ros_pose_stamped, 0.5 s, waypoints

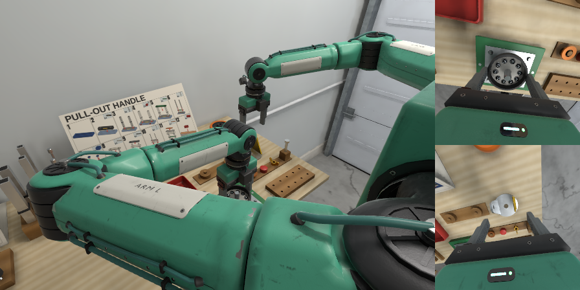R 630 -194 132, -1 0 -100, -10 -100 0, 85. L 462 46 61, 0 -1 -100, -4 -100 1, 87. Base. Camera 103 403 598, 64 -51 -58, -64 -77 -2
right_pose: {position: {x: 0.6304, y: -0.1942, z: 0.1321}, orientation: {x: 0.999, y: -0.049, z: -0.004, w: 0.001}}
right_gripper: {position: 0.0851}
left_pose: {position: {x: 0.4623, y: 0.0463, z: 0.0606}, orientation: {x: 1.000, y: -0.022, z: 0.000, w: 0.006}}
left_gripper: {position: 0.0874}
base: {forward: 0.0000, left: 0.0000, turn_left: 0.000}

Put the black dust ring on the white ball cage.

right_pose: {position: {x: 0.6305, y: -0.1947, z: 0.1322}, orientation: {x: 0.999, y: -0.049, z: -0.004, w: 0.002}}
left_pose: {position: {x: 0.4624, y: 0.0493, z: 0.0567}, orientation: {x: 1.000, y: -0.021, z: 0.001, w: 0.003}}
left_gripper: {position: 0.0775}
